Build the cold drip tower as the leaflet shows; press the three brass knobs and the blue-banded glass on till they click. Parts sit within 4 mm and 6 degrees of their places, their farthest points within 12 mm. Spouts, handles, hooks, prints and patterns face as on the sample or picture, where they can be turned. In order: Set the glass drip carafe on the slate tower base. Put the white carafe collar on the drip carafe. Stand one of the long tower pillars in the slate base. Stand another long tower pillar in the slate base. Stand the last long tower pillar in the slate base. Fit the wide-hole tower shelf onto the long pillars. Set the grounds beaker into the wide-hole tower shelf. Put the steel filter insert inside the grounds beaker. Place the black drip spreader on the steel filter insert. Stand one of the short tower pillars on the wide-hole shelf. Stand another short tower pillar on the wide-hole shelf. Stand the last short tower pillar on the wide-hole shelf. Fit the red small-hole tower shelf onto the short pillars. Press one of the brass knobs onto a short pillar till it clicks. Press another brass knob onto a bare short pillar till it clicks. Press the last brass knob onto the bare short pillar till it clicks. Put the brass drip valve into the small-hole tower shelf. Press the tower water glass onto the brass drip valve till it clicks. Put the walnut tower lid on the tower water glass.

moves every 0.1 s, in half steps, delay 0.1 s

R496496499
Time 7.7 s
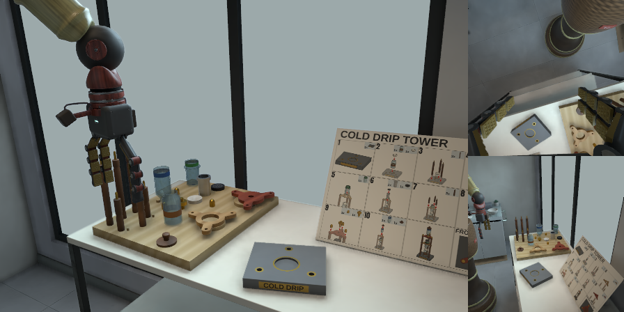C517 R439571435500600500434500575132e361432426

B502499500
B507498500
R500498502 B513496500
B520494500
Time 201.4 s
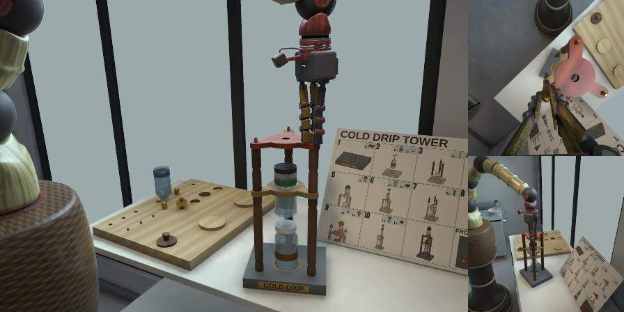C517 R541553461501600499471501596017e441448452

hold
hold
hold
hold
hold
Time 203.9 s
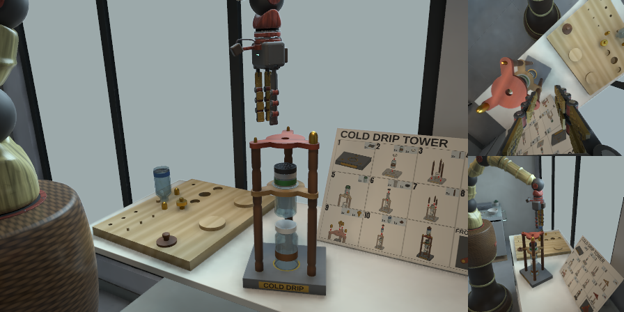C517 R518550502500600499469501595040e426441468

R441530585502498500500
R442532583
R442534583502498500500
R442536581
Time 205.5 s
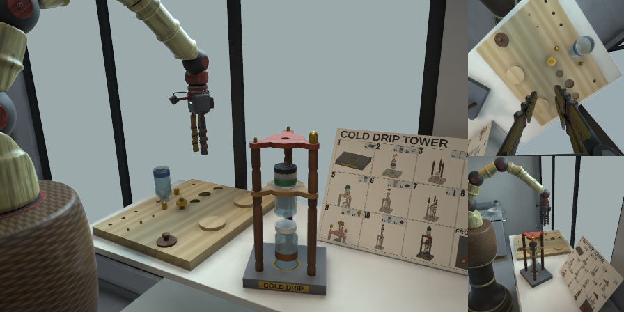C517 R468590573500600499464501593040e416458508

R444560563502498500500
R443562561
R443564559
R446566555
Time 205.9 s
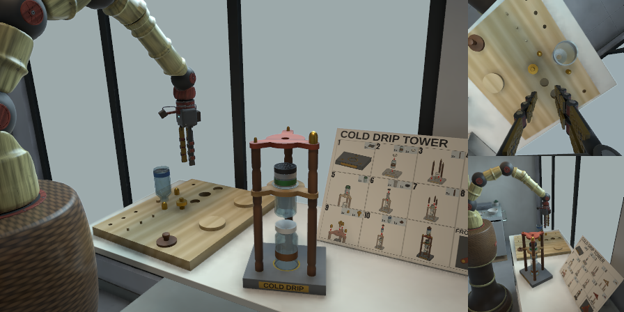C517 R456604588500600499464501593040e413469520

R448566549502498500500
R455562543
R464556533
R475544521
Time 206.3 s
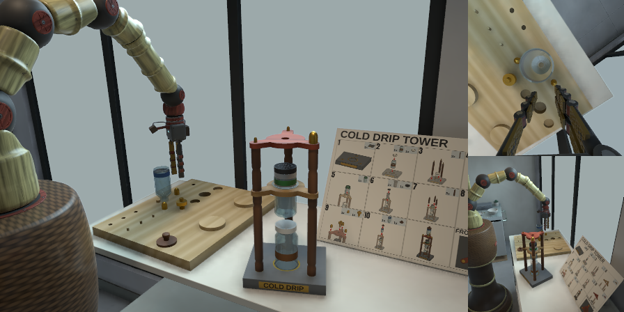C517 R445619599500600499463501593040e410480529

R485532511
R493516504
R498506500
hold
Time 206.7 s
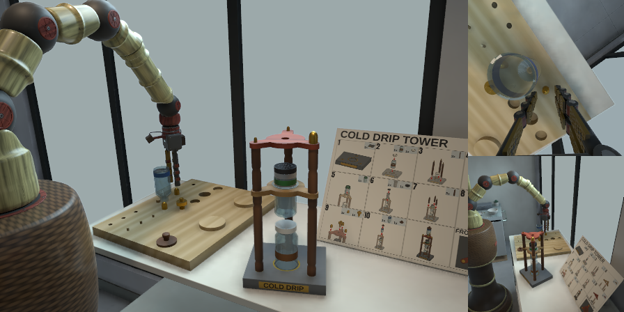C517 R442626602500600500463500593040e410484532

hold
hold
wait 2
R501496494
R502496492
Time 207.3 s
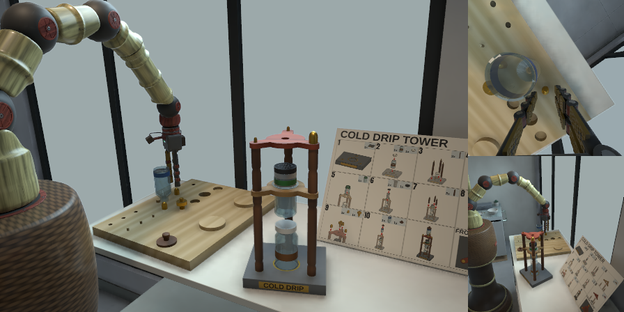C517 R442626602500600500463500593040e410484532

R501496494
hold
hold
R500502498
R500508498
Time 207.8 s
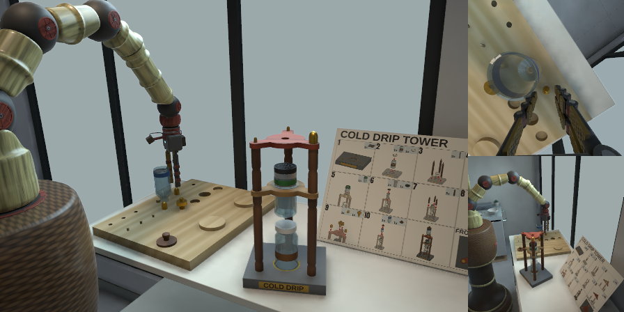C517 R443626602500600500463500593040e410485532

R499520496502500500500
R499528498
R500530498
R500524498500500500471
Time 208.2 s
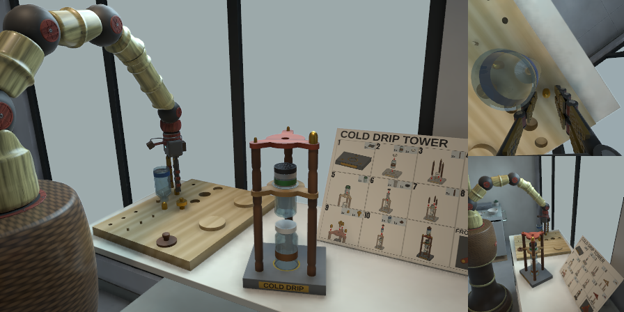C517 R443633602500600500463500593040e411489533

R499518496
R499510498
hold
hold
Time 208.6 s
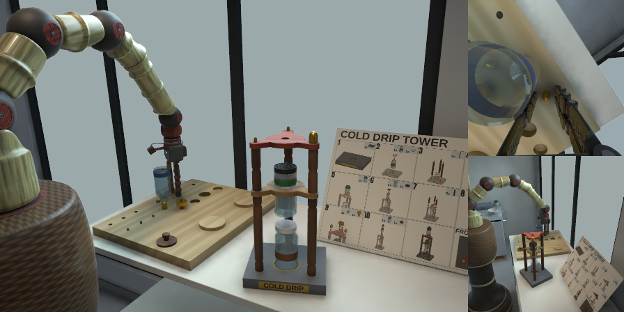C517 R442636602500600500463500593036e411491534

hold
R501498496502500500480
hold
hold
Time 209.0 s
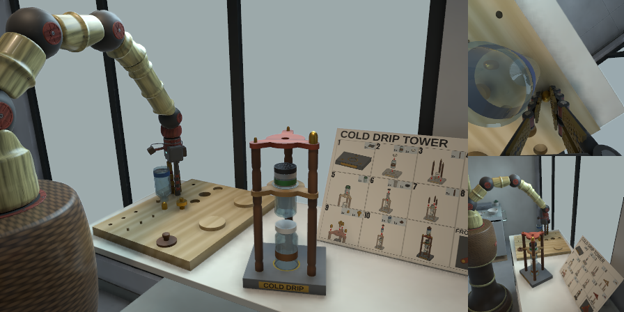C517 R443636602500600501463499593018e411491534

hold
hold
hold
R499494498
R501490496
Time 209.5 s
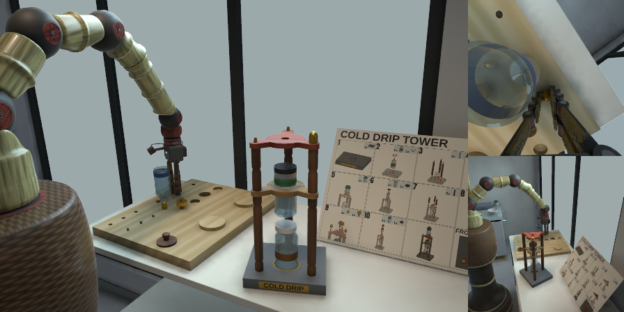C517 R442636602500600501463499593017e411491534

R503478497
R506466493
R511450486
R520440476
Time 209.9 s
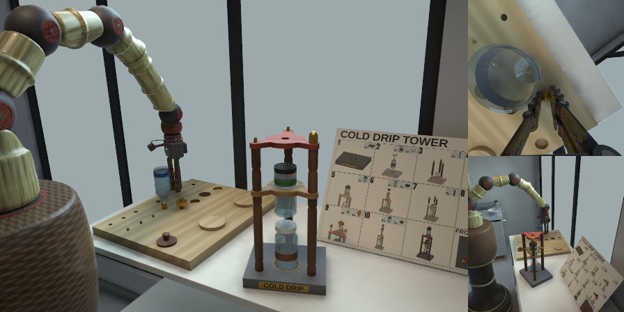C517 R444630600500600501463499593017e411486531

R531432464
R542428452
R546428443498500500500
R549430437
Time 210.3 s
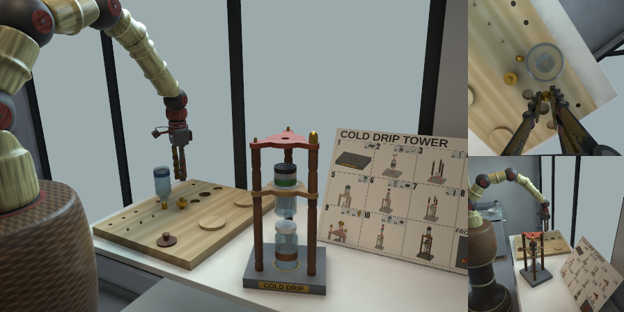C517 R452615591500600501463499593017e414474522

R548432433
R547434431
R546436426
R546436424
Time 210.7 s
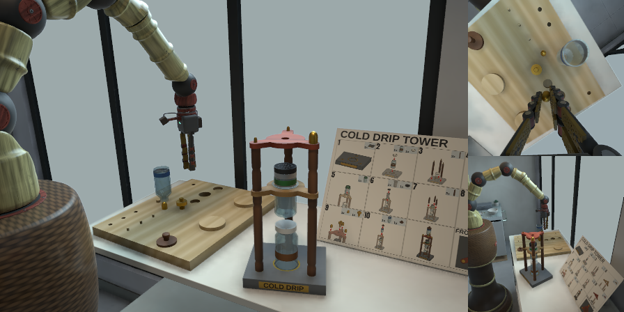C517 R462601576500600501463499593017e417462510

R547438422
R547440422
R543440420
R543442420
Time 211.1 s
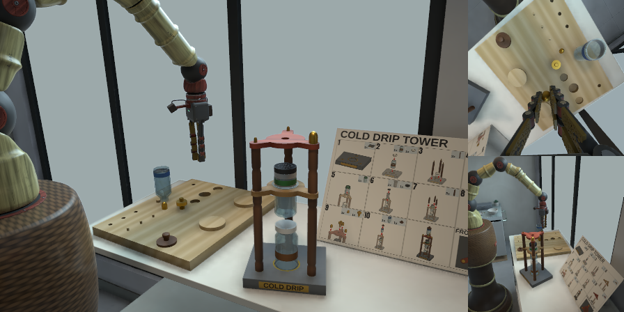C517 R472589559500600501463499593017e418452497

R542444417
R542444417
R542444415
R540446415
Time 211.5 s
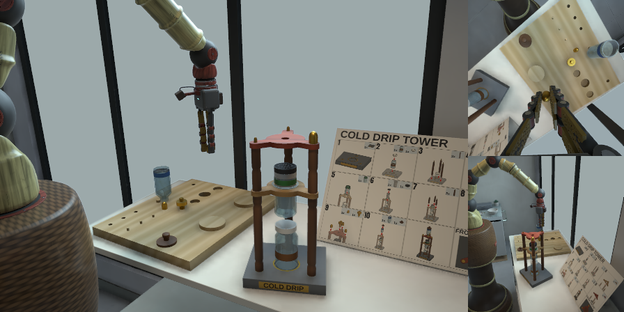C517 R481577542500600501463499593017e417445485

R538448414
R539448412
R539450412
R539452412
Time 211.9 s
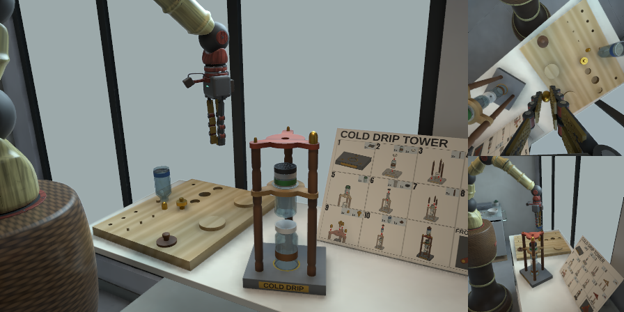C517 R491565521500600501463499593017e416439474

R537452410
R537452410
R535452410
R533454409
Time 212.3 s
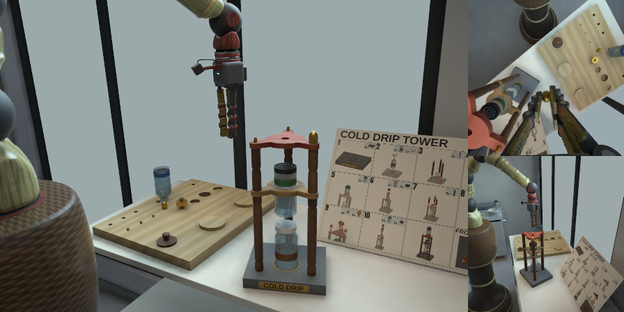C517 R498556503500600501463499593017e414435465

R534458407
R534460407
R531462411
R528466414
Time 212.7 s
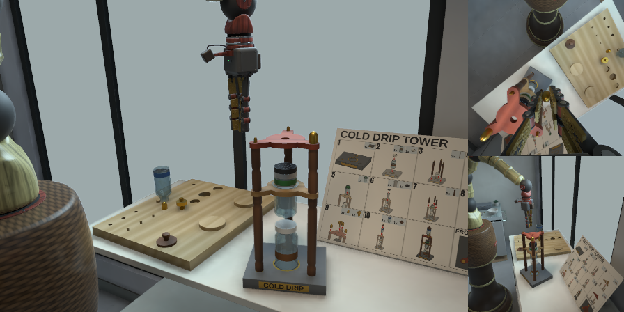C517 R505548483500600501463499593017e414433457

R523476425
R518486440
R511494460
R505498477
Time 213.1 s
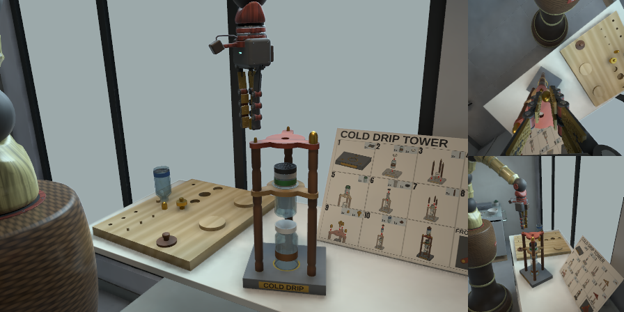C517 R509545470499600501463499593017e415433453

R501500488
R499500496
hold
hold
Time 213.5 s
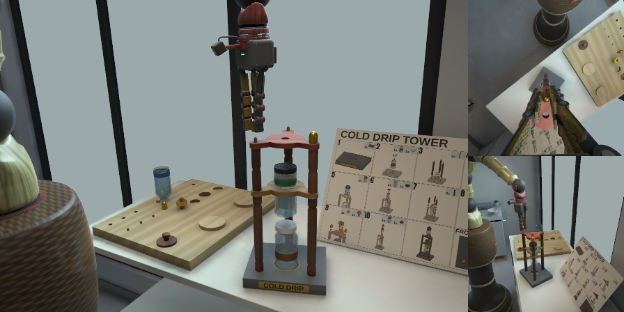C517 R510546468500600500463499593017e416433452

hold
hold
R496496501
R493496503
R493496504
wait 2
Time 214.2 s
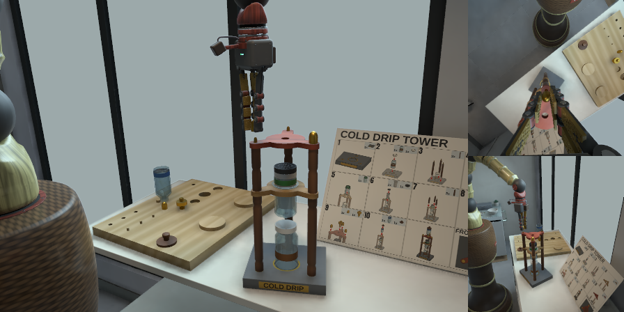C517 R510546469500600500463500593017e415433452

hold
R496504499
R496510499
R496514499
R496514499
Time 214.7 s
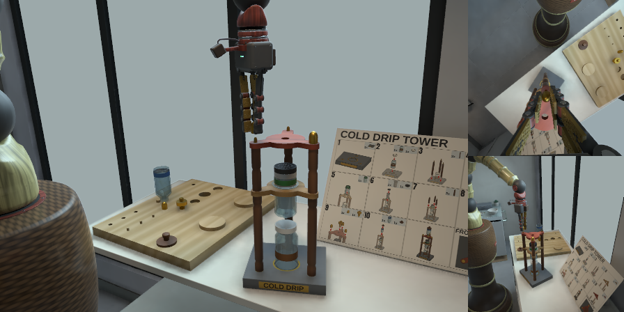C517 R510548469500600500463499593017e416434452

R496514499
R496514499
R496514499
R496512499
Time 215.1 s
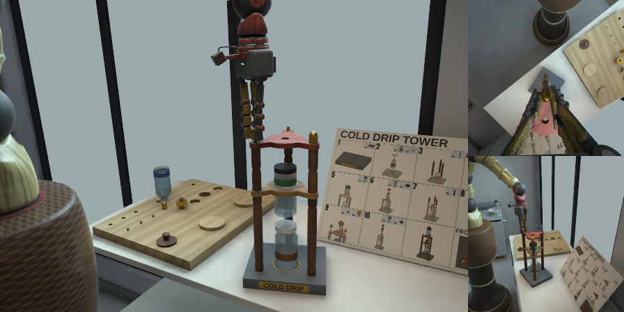C517 R510552468500600500463499593017e418435453

R498512501
R496518501
R496524501
R496526501
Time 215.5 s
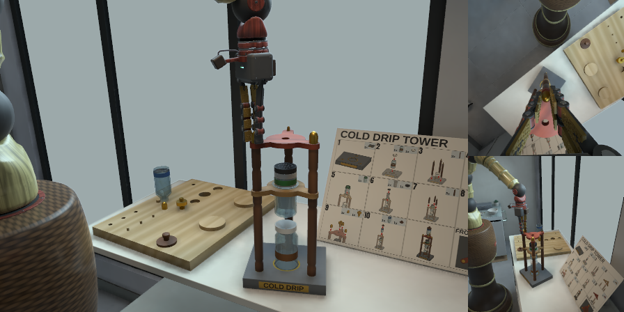C517 R510553468501600500463500593017e418435453

R496528501
R496526499
R494514499
R494504499
